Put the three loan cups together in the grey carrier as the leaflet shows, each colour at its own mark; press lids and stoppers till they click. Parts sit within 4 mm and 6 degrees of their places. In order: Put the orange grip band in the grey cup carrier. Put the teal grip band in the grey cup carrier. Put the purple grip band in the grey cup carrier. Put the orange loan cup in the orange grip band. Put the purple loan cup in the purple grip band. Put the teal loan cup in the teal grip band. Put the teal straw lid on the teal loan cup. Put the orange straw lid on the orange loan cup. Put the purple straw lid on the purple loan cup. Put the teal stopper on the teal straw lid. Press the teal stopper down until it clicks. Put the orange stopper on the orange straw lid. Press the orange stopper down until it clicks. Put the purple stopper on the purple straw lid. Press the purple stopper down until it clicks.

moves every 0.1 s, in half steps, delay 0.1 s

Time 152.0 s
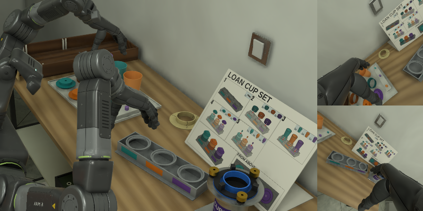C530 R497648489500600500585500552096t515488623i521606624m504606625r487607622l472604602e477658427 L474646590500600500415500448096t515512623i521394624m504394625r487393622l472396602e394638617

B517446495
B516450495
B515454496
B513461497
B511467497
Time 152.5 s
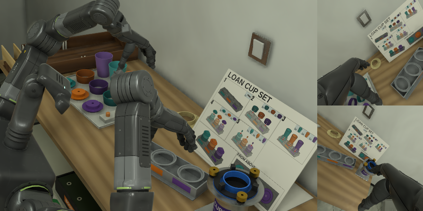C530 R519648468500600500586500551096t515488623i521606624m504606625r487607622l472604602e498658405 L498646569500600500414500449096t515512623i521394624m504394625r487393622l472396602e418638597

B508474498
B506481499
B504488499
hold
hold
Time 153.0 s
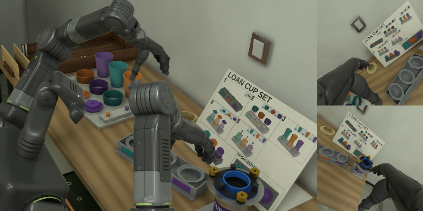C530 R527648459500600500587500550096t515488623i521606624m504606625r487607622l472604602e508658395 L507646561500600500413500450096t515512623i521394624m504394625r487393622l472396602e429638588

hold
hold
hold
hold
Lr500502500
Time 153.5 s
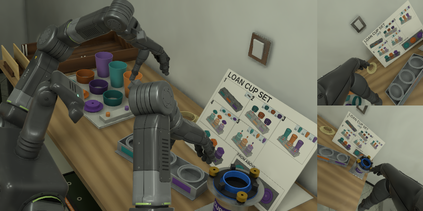C530 R527648459500600500587500550096t515488623i521606624m504606625r487607622l472604602e508658395 L507646561500600500413500450096t515512623i521394624m504394625r487393622l472396602e430638587

R494496502 Li501500500m501500500r500520501l501508504
Li502500500r501551487l503537506
Li502500500m502500500r502561457l507561486
Lr502539448l506551460
Lr502513465l504524457
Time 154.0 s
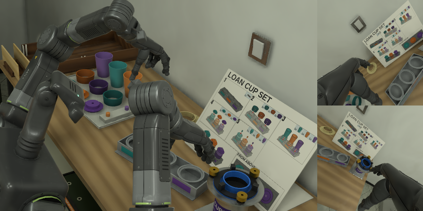C530 R527648459500600500587500550096t515488623i521606624m504606625r487607622l472604602e508658395 L507646561500600500413500450096t515512623i523395624m506394625r489456592l477450598e430638587

Lr501501488l500503472
Ll500500492
L494496504t500498501i500506501m500503500r500499496l500499496
L489488515t500495501m500505500
L479478529t500496501m500505500
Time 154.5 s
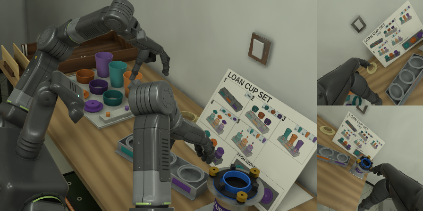C530 R527648459500600500587500550096t515488623i521606624m504606625r487607622l472604602e508658395 L506646561500600500413500450096t515511623i523399625m506396625r490460567l479461561e430638588

L467480552t500496501m500501500
L456488572t500498500m500502500
L446498587e448522547
L443504595e442528549
L441510597e440532549
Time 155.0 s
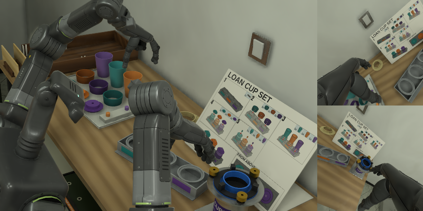C530 R527648459500600500587500550096t515488623i521606624m504606625r487607622l472604602e508658395 L499643575500600500413500450091t515506624i523401625m506400625r490460566l479461560e422641595

L441514595
L441516595
L441518597
L443520595
L443522595e447538529
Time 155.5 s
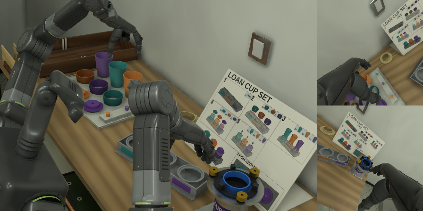C530 R527648459500600500587500550096t515488623i521606624m504606625r487607622l472604602e508658395 L484647600500600500413500450091t515506624i523401625m506400625r490460566l479461560e407651607

L443526593500496500500e447538525
L443528593500492500500e451538521
L445532591500480500500e457536516
L447532591502466500500
L446536587502456500500
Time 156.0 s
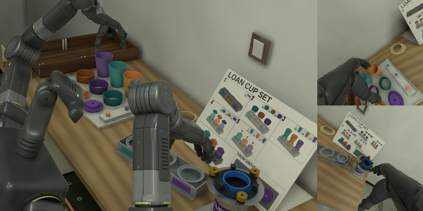C530 R527648460500600500587500550096t515488623i521606624m504606625r487607622l472604602e508658395 L469655627500600499419500442091t515506624i523401625m506400625r490460566l479461560e394661613

L446540585500450500500
L448544583500446500500
L452546581502446500500
L454550576502446502500e480520505
L456552570500444502500e482518503
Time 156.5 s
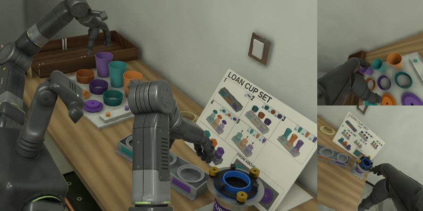C530 R527648460500600500587500550096t515488623i521606624m504606625r487607622l472604602e508658395 L458665647501600500449500414091t515506624i523401625m506400625r490460566l479461560e387669616

L457554568500444500500
L459562566500446500500
L463566562502450500500
L467566554502454500500
L472560545502462500500
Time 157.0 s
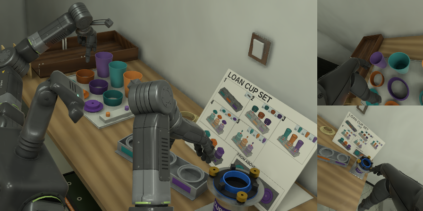C530 R527648460500600500587500550096t515488623i521606624m504606625r487607622l472604602e508658395 L446683667500600500498500400091t515506624i523401625m506400625r490460566l479461560e383675617

L476556537500468502500
L479552529500476502500
L483548525500480500500
L487536519500486500500e496506500
L491524510502492500500
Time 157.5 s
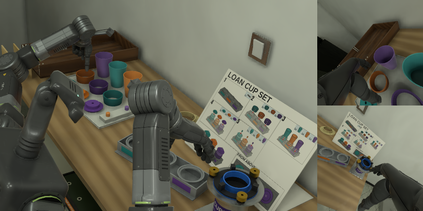C530 R527648460500600500587500550096t515488623i521606624m504606625r487607622l472604602e508658395 L441697676500600499523499403091t515506624i523401625m506400625r490460566l479461560e382680618

L496510502502496500500
L498504500
hold
hold
hold
hold
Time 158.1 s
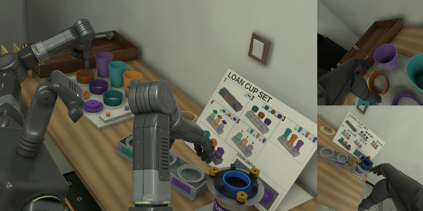C530 R527648460500600500587500550096t515488623i521606624m504606625r487607622l472604602e508658395 L441700677500600500525500403091t515506624i523401625m506400625r490460566l479461560e381681618

hold
hold
L498494496
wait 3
L498514494
L498530492
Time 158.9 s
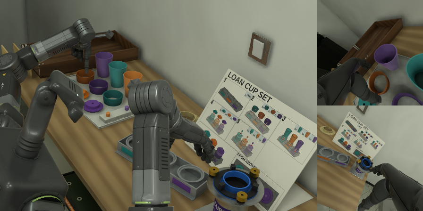C530 R527648460500600500587500550096t515488623i521606624m504606625r487607622l472604602e508658395 L440700677500600500525500403091t515506624i523401625m506400625r490460566l479461560e381681618

L498542494
L498542498
L500536498
L500524498
hold
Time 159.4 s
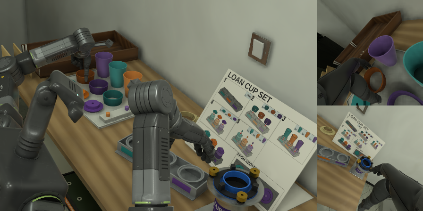C530 R527648460500600500587500550096t515488623i521606624m504606625r487607622l472604602e508658395 L440709676500600500525500403091t515506624i523401625m506400625r490460566l479461560e378685618

L498502498
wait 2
L500496498
Lt500493500i501506500m500506500
Lt500487500i501511500m500511500
Li500511500m500512500
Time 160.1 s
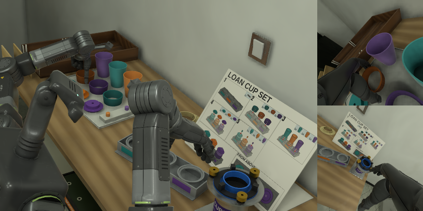C530 R527648460500600500587500550096t515488623i521606624m504606625r487607622l472604602e508658395 L440711676500600500525500403087t515504624i523403625m506402625r490460566l479461560e378685618

Lt500495500i500502500m500503500
Lt500490501i499504501m500503500r500500497l500500498
Lt500484500i499507500m500505499l501500497
L500486496r500500497
L502468494500502500500i500509500m500507499r500500497l501499497
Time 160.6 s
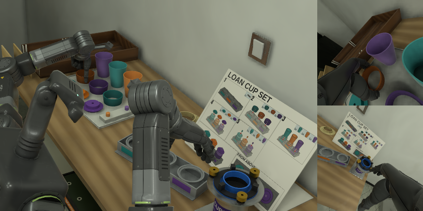C530 R527648460500600500587500550096t515488623i521606624m504606625r487607622l472604602e508658395 L440711676500600500525500403070t515494625i524409626m506410625r490460564l479461558e378685618

L507456486500506500500r500500497
L515456471500510500500m500507500r500500497l500500498
L520464461500512500500r500500497l500500498
L524470455500514500500
L526478451500516500500r500499498l500499498e502488498
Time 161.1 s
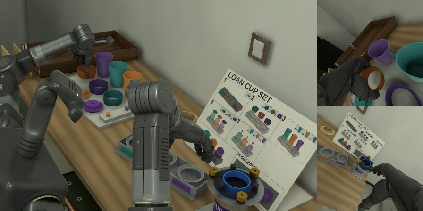C530 R527648460500600500587500550096t515488623i521606624m504606625r487607622l472604602e508658395 L443703671500600500519500402069t515494624i524410625m506411625r490460559l479460554e379683618

L527482449500518500500e500488498
L529484448500520500500
L531486446500520500500t501485499i499508500r499499498l500499499
L531490444498522500500
L533490442498524500500
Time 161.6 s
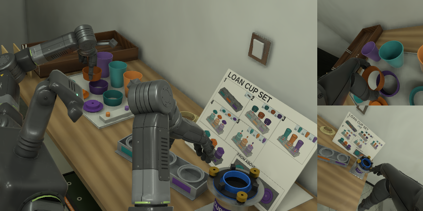C530 R527648460500600500587500550096t515488623i521606624m504606625r487607622l472604602e508658395 L450699659500600501503501400069t515494624i524410625m506411625r490459557l478459552e380681618

L535490438500526500500
L537492436500528500500
L537492434500528500500e508490500
L539492432498530498500e510488499
L540492430498530498500e514486499
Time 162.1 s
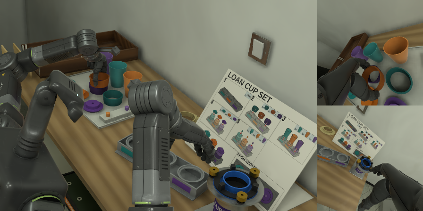C530 R527648460500600500587500550096t515488623i521606624m504606625r487607622l472604602e508658395 L459697645500600500482500402069t515494624i524410625m506411625r490458556l478458551e382680618

L540494428500530500500e518488501
L540494428500528500500e524486501
L542494426500528500500e526484501
L544496424498526500500e532482500
L544496422498524500500e536476498
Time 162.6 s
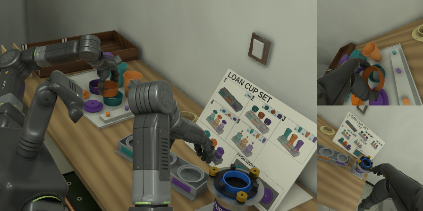C530 R527648460500600500587500550096t515488623i521606624m504606625r487607622l472604602e508658395 L469696626500600500458500409069t515494624i524410625m506411625r490458556l478458551e387676618

L544494422500520500500
L546494420500514498500
L550496415500508498500
L552496411
L553494407e581458478
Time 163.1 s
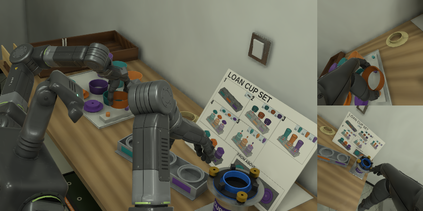C530 R527648460500600500587500550096t515488623i521606624m504606625r487607622l472604602e508658395 L482696604500600500442500418069t515494624i524410625m506411625r490458556l478458551e399669617

L553494405498500500500e585458472
L552494411t502486500r500499500e580462468
L546496418
R498498500 L544496424
L542494426
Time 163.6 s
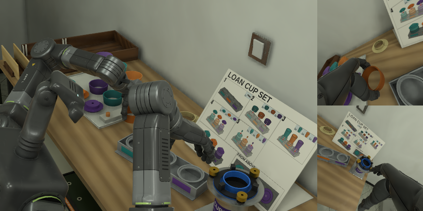C530 R527648459500600500587500550096t515488623i521606624m504606625r487607622l472604602e508658395 L496695581500600500442500419069t516494624i524410625m506411625r490458556l478458551e420660609

L540496428
L540496426e568478450
L542496426e563478447
L542496426e561482445
L542500426t500485500e563490443
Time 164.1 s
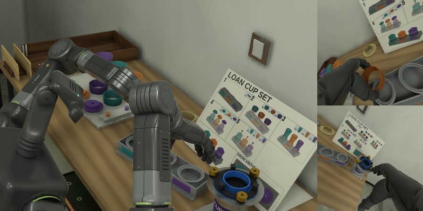C530 R527648459500600500587500550096t515488623i521606624m504606625r487607622l472604602e508658395 L507694561500600500442500419069t516495624i524410625m506411625r490457556l478458551e437654597

L542498428e559490441
L539500432
L533502438
L526506453
L518506469
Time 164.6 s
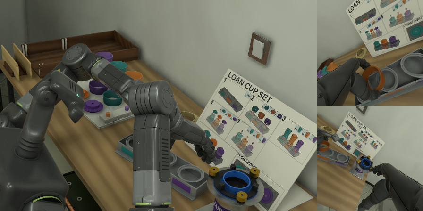C530 R527648459500600500587500550096t515488623i521606624m504606625r487607622l472604602e508658395 L518695543500600500442500419069t516494625i524410625m506411625r490457556l478458551e451652583

L509506484
L502502492
L498500496
Lt499485499
hold
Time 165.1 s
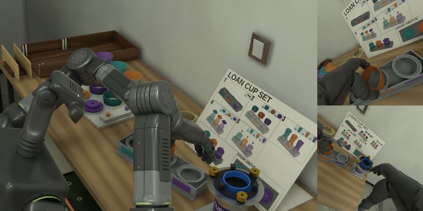C530 R527648459500600500587500550096t515488623i521606624m504606625r487607622l472604602e508658395 L521696538500600500442500419069t516494625i524410625m506411625r490457556l478458551e455652579

hold
hold
hold
L496498504
L496500504
hold
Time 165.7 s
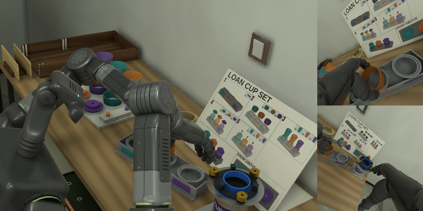C530 R527648459500600500587500550096t515488623i521606624m504606625r487607622l472604602e508658395 L521696538500600500442500419069t515494624i524410625m506411625r490457556l478458551e455652579

hold
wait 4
L502504502
L508510504t501485500
L508518504
L502520502
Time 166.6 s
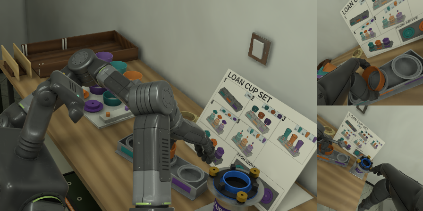C530 R527648459500600500587500550096t515488623i521606624m504606625r487607622l472604602e508658395 L522698539500600500442500419069t515494624i524410625m506411625r490457556l478458551e455653579

L498520500
L496516500
hold
hold
L498498502
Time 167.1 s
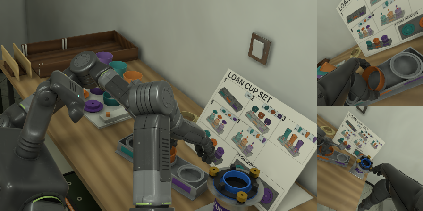C530 R527648459500600500587500550096t515488623i521606624m504606625r487607622l472604602e508658395 L522703539500600500442500419069t515494624i524410625m506411625r490457556l478458551e456656580

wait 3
Lt501493500i500504500m500503500
Lt500499500i500501500m500501500
L496496500t500501500i500499500m500499500
Lt500501500i500498500m500498500
Lt500502500i500498500m500497500
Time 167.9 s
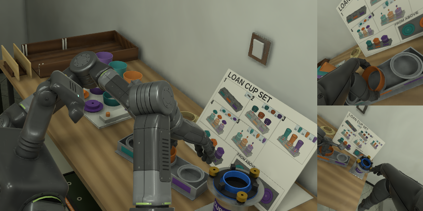C530 R527648459500600500587500550096t515488623i521606624m504606625r487607622l472604602e508658395 L522703539500600500442500419072t515496624i524409625m506410625r490457556l478458551e456656580

L498498500t500502500i500497500m500497500
Lt500508500i500493500m500492500r500501502l500502502
Lt500509500i500493500r500502506l500501503
Lt500506500l501502505
Ll501501503
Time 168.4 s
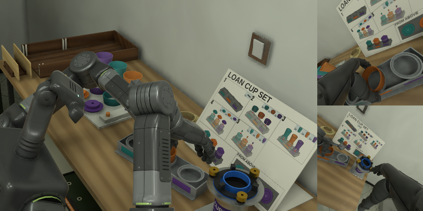C530 R527648459500600500587500550096t515488623i521606624m504606625r487607622l472604602e508658395 L522703539500600500442500419090t515505624i524401625m506401625r490459560l478460554e456656580

Lr500500502l500500502
Lr500500502l500500502
L498496500r500500502
L498494500r500500502l500500502
L496484500r500500502e496488494
L496468500
L492456506
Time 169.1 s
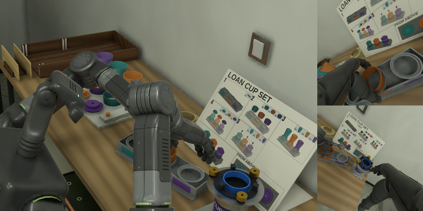C530 R527648459500600500587500550096t515488623i521606624m504606625r487607622l472604602e508658395 L522702539500600500442500419091t515506624i524400625m506401625r490459565l478460558e456655579

L485456515500498500500l501501501
L471462529500496500500
L458470544500494500500e455474526
L447476559500492500500e438468535
L437482569500490500500e434480545
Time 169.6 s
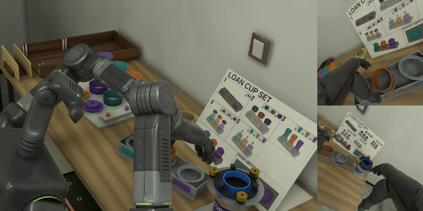C530 R527648459500600500587500550096t515488623i521606624m504606625r487607622l472604602e508658395 L517692544500600500444500417091t515506624i524400625m506401625r490460566l479461560e450650582

L432486578500488500500e433496555
L430490584500486500500
L432492590500484500500
L435494591500482502500
L437496591500482502500e430516546
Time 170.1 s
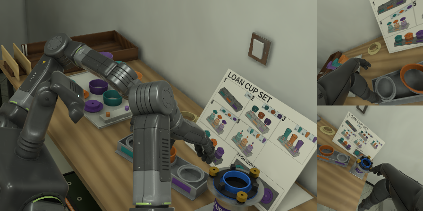C530 R527648459500600500587500550096t515488623i521606624m504606625r487607622l472604602e508658395 L501689565501600500453500412091t515506624i524400625m506401625r490460566l479461560e431649597

L439496593500482500500e428518542
L443496597502482500500e430524540
L447498599502482502500e436530535
L453500601500482502500e440530531
L457500602500482500500e439530527
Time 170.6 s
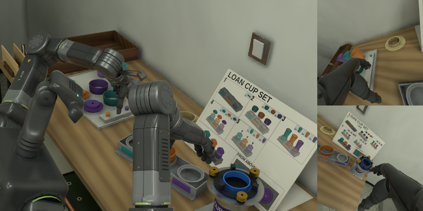C530 R527648459500600500587500550096t515488623i521606624m504606625r487607622l472604602e508658395 L488689586500600500467500406091t515506624i524400625m506401625r490460566l479461560e413654608

L459502604500484500500
L461506604502484500500
L467508600502486500500
L471510592502488500500
L476512579500490500500e472522509
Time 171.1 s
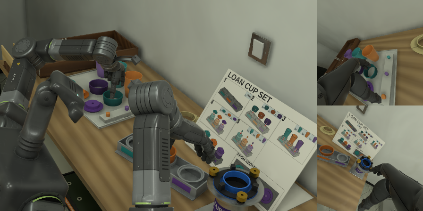C530 R527648459500600500587500550096t515488623i521606624m504606625r487607622l472604602e508658395 L477690616500600500482500402091t515506624i524400625m506401625r490460566l479461560e400663614

L479516569500490500500e478514505
L485518557
L488522547502494500500
L492524534
L495522518
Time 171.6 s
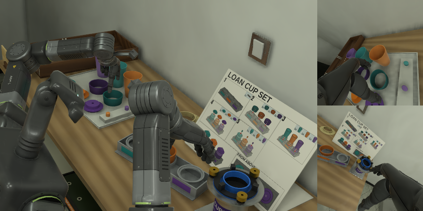C530 R527648460500600500587500550096t515488623i521606624m504606625r487607622l472604602e508658395 L473695633500600499489499401091t515506624i524400625m506401625r490460566l479461560e394668616

L496516508
L498508502500498500500
L498502500
hold
hold
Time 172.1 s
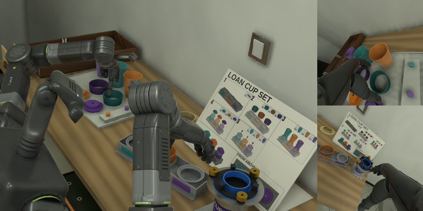C530 R527648460500600500587500550096t515488623i521606624m504606625r487607622l472604602e508658395 L473699636500600500491500400091t515506624i524400625m506401625r490460566l479461560e393670617

hold
hold
hold
L500496496
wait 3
L502514498
L506532496
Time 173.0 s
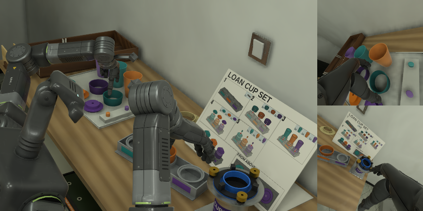C530 R527648460500600500587500550096t515488623i521606624m504606625r487607622l472604602e508658395 L473699636500600500491500400091t515506624i524400625m506401625r490460566l479461560e393670617

L506546496
L502546498
L498538498
L498526498
L498512500
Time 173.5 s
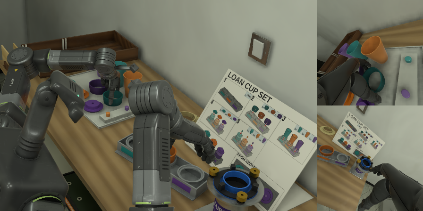C530 R527648460500600500587500550096t515488623i521606624m504606625r487607622l472604602e508658395 L474710635500600500491500400091t515506624i524400625m506401625r490460566l479461560e393674618

hold
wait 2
Lt500494500i499507500m500505500
Lt500489500i499512500m500511500
Lt500489500i500511500m500512500
Lt500498500i500502500m500501500
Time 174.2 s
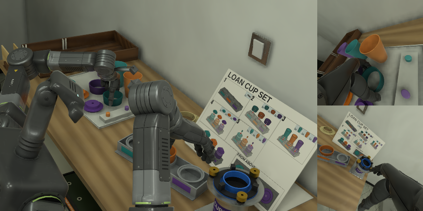C530 R527648460500600500587500550096t515488623i521606624m504606625r487607622l472604602e508658395 L474711635500600500491500400078t515500625i523408625m506406625r490460566l479461560e393675618

Lt500493501i500503501m500502500r500500498l500499498
Lt500487500i499506500m500505499r500500497l501500497
L498488496t501486500i499508500m500507499r500500497l501500497
L496472492500502500500t501487500i500508500m500507500r500500497l501500497e502486496
L493460482500504500500t501486500i500509500m500507500r500500497e500480494
